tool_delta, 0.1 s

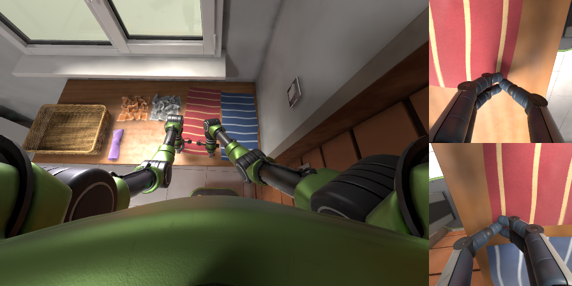R -19 976 318, 0 100 0, 8 0 100, 0, tips 0 -6 144, 12 4 146, -12 4 146. L -215 977 343, 0 100 0, -13 0 -99, 0, tips 0 7 144, 12 -4 146, -12 -4 146. Base. Head 0 69. Camera 1009, 0 93 36, 100 0 0

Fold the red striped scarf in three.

R501506500500500500536t500476501i500522501m500525501 L500495500500500500536t500523501i500475501m500475501 B500500500
